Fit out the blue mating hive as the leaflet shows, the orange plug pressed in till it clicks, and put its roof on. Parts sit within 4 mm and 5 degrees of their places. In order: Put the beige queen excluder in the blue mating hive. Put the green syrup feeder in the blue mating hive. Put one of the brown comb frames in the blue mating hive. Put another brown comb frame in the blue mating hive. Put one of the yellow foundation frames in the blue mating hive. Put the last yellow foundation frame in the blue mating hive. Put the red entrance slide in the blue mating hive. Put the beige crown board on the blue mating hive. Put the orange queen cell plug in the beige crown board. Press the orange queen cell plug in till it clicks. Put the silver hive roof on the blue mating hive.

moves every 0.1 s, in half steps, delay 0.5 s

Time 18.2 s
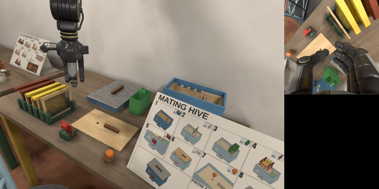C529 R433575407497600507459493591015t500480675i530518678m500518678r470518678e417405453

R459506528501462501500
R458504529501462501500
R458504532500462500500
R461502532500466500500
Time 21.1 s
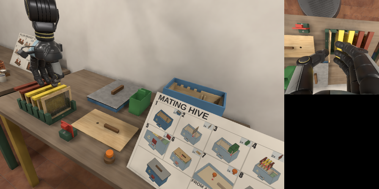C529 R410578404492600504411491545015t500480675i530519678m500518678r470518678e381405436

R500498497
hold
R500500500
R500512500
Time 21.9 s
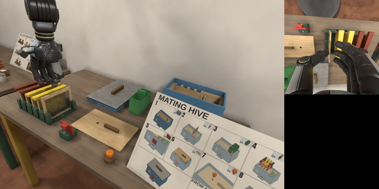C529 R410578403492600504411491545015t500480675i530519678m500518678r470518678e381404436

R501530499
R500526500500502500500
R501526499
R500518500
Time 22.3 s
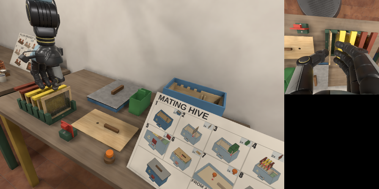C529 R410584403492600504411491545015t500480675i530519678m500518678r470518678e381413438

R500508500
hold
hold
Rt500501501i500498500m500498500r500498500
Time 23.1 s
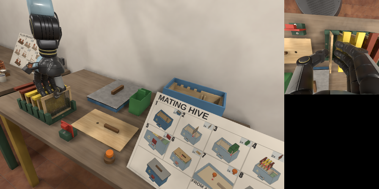C529 R410593403492600504412491546015t500480675i530518678m500518678r470518678e381421440

Rt500506500i500495500m500494500r500494500
Rt500501500i500495500m500499500r500499500
Rt500507497i500497499m500496498r500496498
Rt500518491i500493496m500491495r500491495
Rt500527485i500488493m500486493r500485493
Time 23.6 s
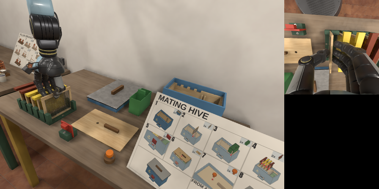C529 R410593403492600504412491546004t500485676i530512678m500512679r470512679e381421440

Rt500529484i500486493m500485493r500485493
hold
Rt500527485
hold
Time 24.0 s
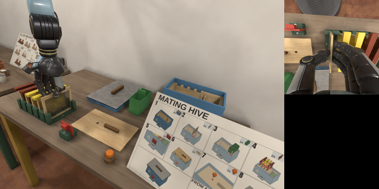C529 R410593403492600504412491546001t500486676i530510678m500510678r470510678e381421440

hold
R500474500
R500446500
R500428500
R503428500
R513434503500500497500
R529440507502502494500e496438480
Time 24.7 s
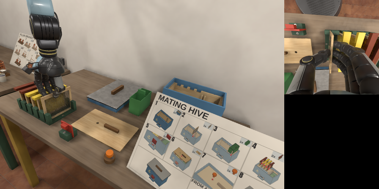C529 R410591403492600504412491546000t500487676i530510677m500510678r470510678e381419439

R553444510504502490500e503446481
R577450513502504486500e517450483
R594456514501504484500e529458486
R600462514499504486500e533466487
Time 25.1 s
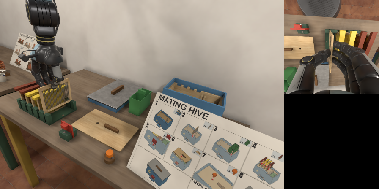C529 R412576403493600504412492546000t500487676i530510677m500510678r470510678e383402436

R600468511496502486500e536472489
R600470508495502485500e542476489
R602474505495502485500
R604476504495502488500
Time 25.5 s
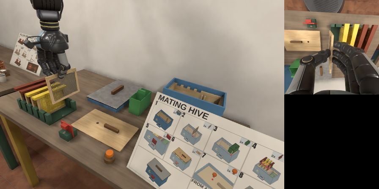C529 R427565406502600506412499548000t500487676i530510677m500510678r470510678e386392432

R605478502492502491500
R602478500491502492500
R593480497493500493500e574478474
R579484498493500496500e553490483
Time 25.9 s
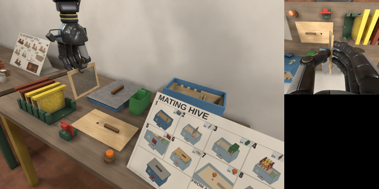C529 R446559408511599504413507549000t500487676i530510677m500510678r470510678e397386430

R571486499493502496500e536498489
R569488497491502498500e514512502
R570488493493500499500e487532521
R572486494493500499500e483540525
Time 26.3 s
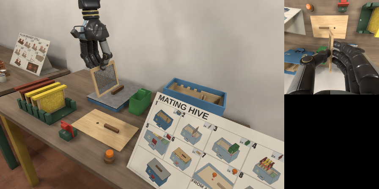C529 R471554408517598498415516549000t500487676i530510677m500510678r470510678e415380424

R582486492493502502500e498546523
R597486487492502503500e519550517
R608486484492502506500e539548511
R609486482495502509500e557544502
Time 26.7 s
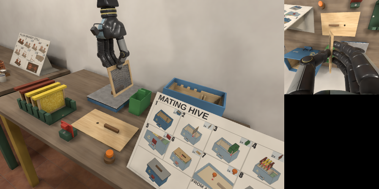C529 R486551407518598492415520549000t500487676i530510677m500510678r470510678e419382425

R606486480498502509500e569540495
R606486477499500510500e584534484
R608488475501500511500e592530475
R607488473503500511500e596528468
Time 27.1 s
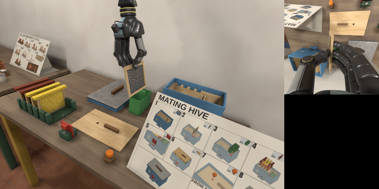C529 R503549405516598487415520549000t500487676i530510677m500510678r470510678e422392429

R605488473506500511500e598524459
R603490471506500511500e602524452
R606490468508500509500
R604492467510500509500
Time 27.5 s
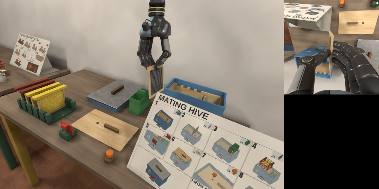C529 R526546401508598485414515549000t500487676i530510677m500510678r470510678e439400426

R603494466513500506500
R603496466514498505500
R603498466514498505500
R602502467514498502500
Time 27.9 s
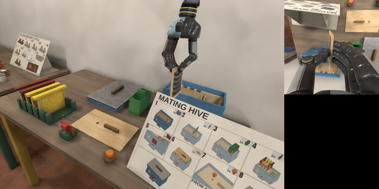C529 R551543394498599488413504550000t500487676i530510677m500510678r470510678e460406417

R585506474514500499500
R563506484511500499500
R534504495507500498500
R513500501
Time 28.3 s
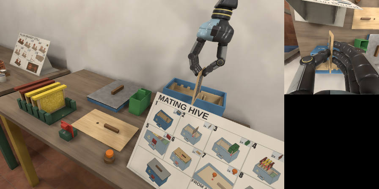C529 R570543388493600496413496549000t500487676i530510677m500510678r470510678e480414402

hold
hold
hold
hold
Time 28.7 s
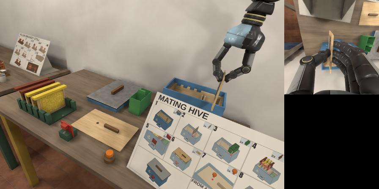C529 R588544383491600504413491548000t500487676i530510677m500510678r470510678e492420391

B504500500
B515500500
B530500500
R499502507 B543500500
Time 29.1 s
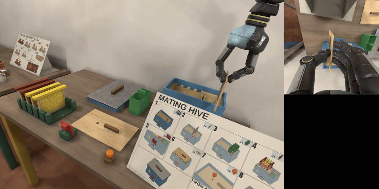C529 R588544383492600504413491548000t500487676i530510677m500510678r470510678e492420391

B552500500
B556500500
B553500500
B544500500
